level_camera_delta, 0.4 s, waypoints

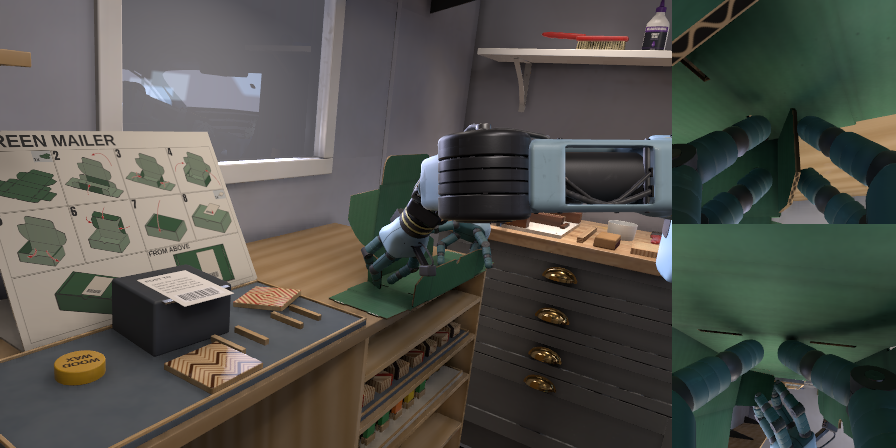R 275 311 1118, -55 59 -59, 78 12 -61, 8, tips 19 -19 131, 19 4 130, -19 89 117, -19 -96 111. L 111 300 954, -29 80 53, -88 -1 -47, 15, tips 18 15 132, 19 -16 131, -19 -15 131, -19 15 131. Base. Camera 1226, 2 22 97, 100 -8 0

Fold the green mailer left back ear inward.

R500514500501500500503t500500500i500505502m500500500r500504503 L510498490481559496535t500518499i500484500m500484500r500515500 B500500500
